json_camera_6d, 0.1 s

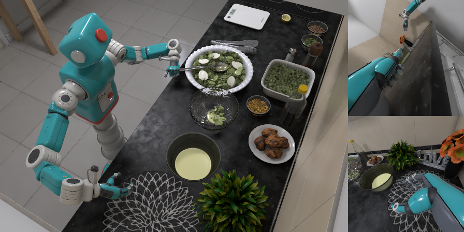R -154 199 891, 43 -34 83, 79 58 -18, 41, tips 10 6 82, 14 56 82, 3 56 82, -8 56 81, -18 58 72. L -10 -166 1335, 0 93 36, 5 -36 93, 0, tips 36 -66 51, 15 -31 37, 3 -30 35, -8 -28 32, -20 -28 31. Camera 1936, -4 -58 -82
{"right": {"position": [-0.154, 0.199, 0.891], "rotation": [0.425, -0.738, -0.524, 0.794, 0.582, -0.175], "gripper": 0.041, "thumb": [0.010, 0.006, 0.082], "index": [0.014, 0.056, 0.082], "middle": [0.003, 0.056, 0.082], "ring": [-0.008, 0.056, 0.081], "little": [-0.018, 0.058, 0.072]}, "left": {"position": [-0.010, -0.166, 1.335], "rotation": [-0.999, -0.021, 0.043, 0.047, -0.361, 0.931], "gripper": 0.000, "thumb": [0.036, -0.066, 0.051], "index": [0.015, -0.031, 0.037], "middle": [0.003, -0.030, 0.035], "ring": [-0.008, -0.028, 0.032], "little": [-0.020, -0.028, 0.031]}}

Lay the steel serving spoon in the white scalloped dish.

{"right": {"position": [-0.154, 0.199, 0.891], "rotation": [0.425, -0.738, -0.525, 0.794, 0.582, -0.175], "gripper": 0.041, "thumb": [0.010, 0.005, 0.082], "index": [0.014, 0.055, 0.083], "middle": [0.003, 0.056, 0.082], "ring": [-0.008, 0.056, 0.081], "little": [-0.018, 0.058, 0.072]}, "left": {"position": [-0.010, -0.167, 1.335], "rotation": [-0.999, -0.024, 0.038, 0.044, -0.363, 0.931], "gripper": 0.000, "thumb": [0.036, -0.066, 0.051], "index": [0.015, -0.034, 0.036], "middle": [0.003, -0.033, 0.034], "ring": [-0.009, -0.031, 0.030], "little": [-0.020, -0.029, 0.030]}}
